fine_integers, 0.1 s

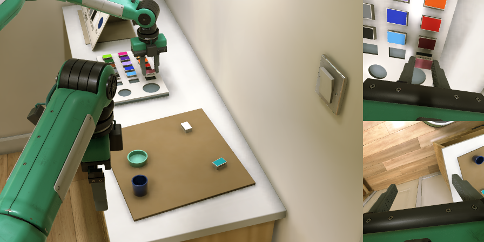R 438 -244 328, 0 0 -100, 0 100 0, 110. L 574 545 50, 0 0 -100, 98 18 0, 33. Camera 505 -909 974, 9 78 -62, 99 -13 -1
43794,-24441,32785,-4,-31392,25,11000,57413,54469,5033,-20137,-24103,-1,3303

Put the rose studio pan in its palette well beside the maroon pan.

43798,-24425,32786,-4,-31402,14,11000,57502,54525,4405,-20137,-24102,1,2502
